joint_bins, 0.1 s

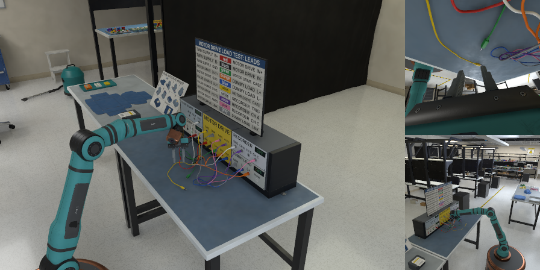R joints -9 20 82 -25 102 134, 773 16 101, -33 -48 -81, 82 -57 0, 38. Camera -125 -1305 1070, 56 69 -46, 77 -64 -2

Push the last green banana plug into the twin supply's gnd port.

128 128 128 128 128 128 88
